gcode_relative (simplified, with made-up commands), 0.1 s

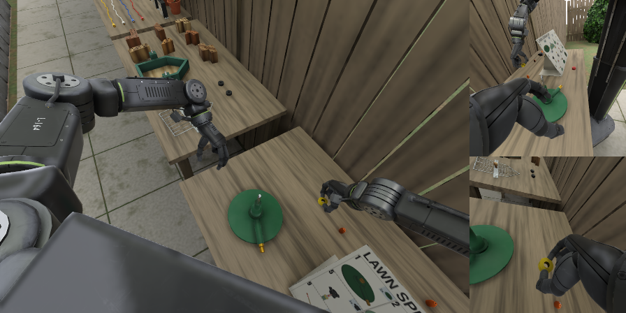R 433 -145 164, -25 19 -95, 95 21 -21, 11, tips 14 22 91, 14 55 92, 5 38 53, -8 34 48, -18 34 43. L 420 208 225, -51 4 -86, 8 100 0, 53, tips 13 -6 105, 20 -72 105, 5 -72 105, -8 -34 55, -18 -33 50. Base. Camera 121 23 768, 52 18 -83, 33 -94 0

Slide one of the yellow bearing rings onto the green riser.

T1 G91 G1 X-5.9 Y25.7 Z4.8 A1.2 B-1.3 C3.9 S0.0
T2 G91 G1 X0.0 Y0.3 Z0.0 A0.0 B0.0 C0.0 S53.4
